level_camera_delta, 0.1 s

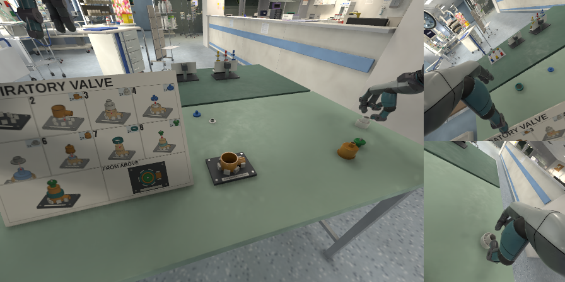R 628 332 588, 1 100 0, 7 0 100, 17, tips 24 32 133, 26 84 135, 8 54 93. L -339 25 430, -1 100 0, 27 0 -96, 119, tips 21 14 152, 30 -130 154, 6 -130 154. Base. Camera 380, 0 62 79, 100 0 0

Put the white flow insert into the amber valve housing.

R498515501500500500501t500500500i500501500m500500500 L500500500 B500500500
